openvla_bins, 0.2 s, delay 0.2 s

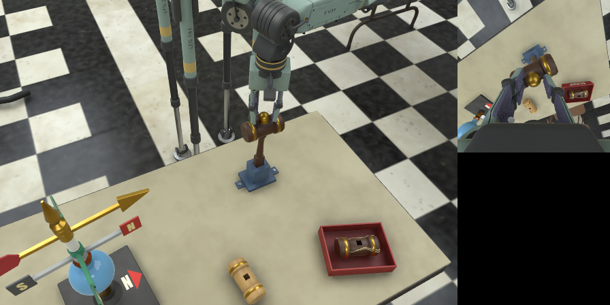R 85 -93 907, -1 62 78, 100 5 -3, 37. Base. Camera 1657, 1 -62 -78

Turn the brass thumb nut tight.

128 128 128 129 78 66 79 128 128 128
